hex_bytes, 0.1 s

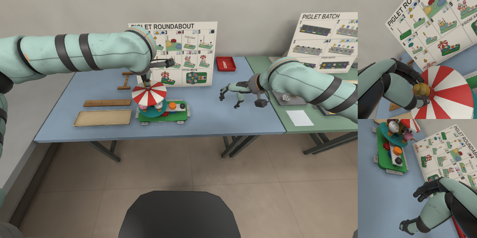R 203 397 341, 0 100 0, -70 0 71, 51, tips 13 8 105, 20 71 105, 5 71 106. L -121 329 377, 0 100 0, 39 0 -92, 22, tips 10 -21 105, 20 -56 105, 5 -56 105. Base. Head 1 46. Camera 519, 0 84 54, 100 0 0

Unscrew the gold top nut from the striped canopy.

8008008008008008005FC8008008008008008008008008007FF8088047F97FCA86B1E7FC8108018007E37FE7FF7E4801800800800800800
